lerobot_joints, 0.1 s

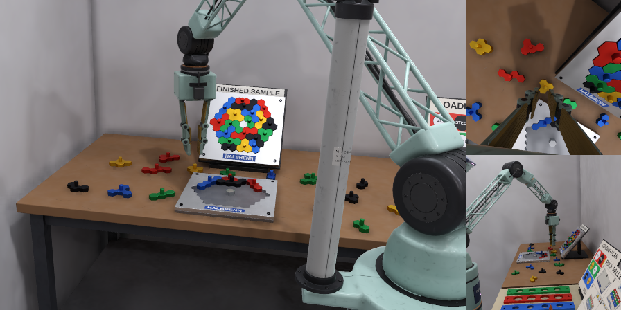R joints -43 44 88 0 49 18, 662 578 92, -1 -2 -100, 41 -91 1, 26. Torso joints 94. Base. Camera -827 306 609, 94 9 -34, 12 -99 5
{"j1.pos": -42.5, "j2.pos": 43.8, "j3.pos": 88.0, "j4.pos": -0.2, "j5.pos": 49.4, "j6.pos": 18.5, "grip.pos": 15, "t1.pos": 93.5, "forward.pos": 0.0, "left.pos": 0.0, "turn_left.pos": 0.0}

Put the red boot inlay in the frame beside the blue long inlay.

{"j1.pos": -42.9, "j2.pos": 48.4, "j3.pos": 77.7, "j4.pos": 0.0, "j5.pos": 53.7, "j6.pos": 18.6, "grip.pos": 15, "t1.pos": 93.5, "forward.pos": 0.0, "left.pos": -0.2, "turn_left.pos": 0.0}
